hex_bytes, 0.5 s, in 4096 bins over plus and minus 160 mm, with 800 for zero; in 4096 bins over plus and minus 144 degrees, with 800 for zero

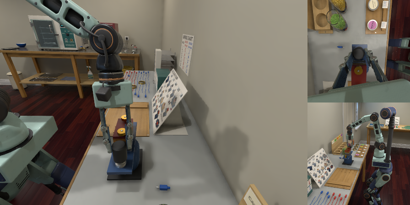R -94 307 317, 6 98 -21, -95 0 -30, 42. Base. Camera 514, 2 47 88, 100 -3 0

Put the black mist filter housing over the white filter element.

7E5804893800800800C05800800800
